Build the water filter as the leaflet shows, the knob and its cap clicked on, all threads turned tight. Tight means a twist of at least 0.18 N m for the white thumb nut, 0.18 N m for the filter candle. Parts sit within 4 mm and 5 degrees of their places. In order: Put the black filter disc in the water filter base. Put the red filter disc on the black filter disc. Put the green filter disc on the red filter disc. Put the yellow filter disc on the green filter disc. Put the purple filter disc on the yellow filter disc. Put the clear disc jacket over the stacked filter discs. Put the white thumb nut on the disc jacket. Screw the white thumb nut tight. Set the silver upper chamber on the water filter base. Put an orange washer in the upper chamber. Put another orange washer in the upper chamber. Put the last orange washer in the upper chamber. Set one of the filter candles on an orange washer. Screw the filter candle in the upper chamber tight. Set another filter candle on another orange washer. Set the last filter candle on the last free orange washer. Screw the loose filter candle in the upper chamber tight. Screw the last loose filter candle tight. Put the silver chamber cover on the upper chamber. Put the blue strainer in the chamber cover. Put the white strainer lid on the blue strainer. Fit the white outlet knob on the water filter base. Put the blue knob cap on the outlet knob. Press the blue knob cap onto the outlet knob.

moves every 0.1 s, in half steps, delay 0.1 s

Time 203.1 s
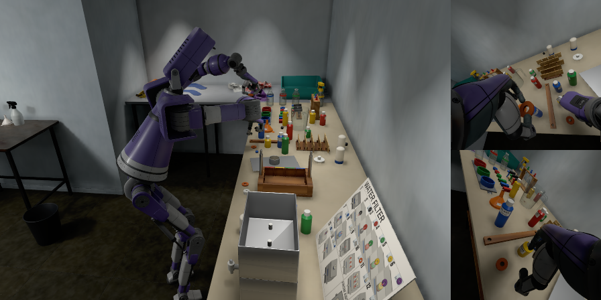C526 R537688681499600500587501550027t516518606i516577607m506544574r490540566e522620597 L533630700490599497404490474017t517476607i517432608m506455564r490458557e448599727

R500546510
R501524498
hold
hold
hold
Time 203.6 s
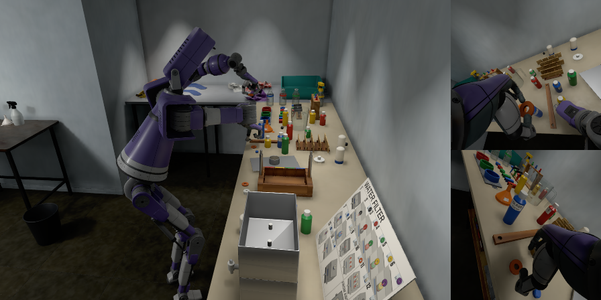C526 R536696684500600500587500550027t516518606i516577607m506544574r490540566e520624599 L533630700490600497404490474017t517476607i517432608m506455564r490458557e448599727

hold
hold
R502498501
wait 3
R498524499 Lt499497498
R497548498
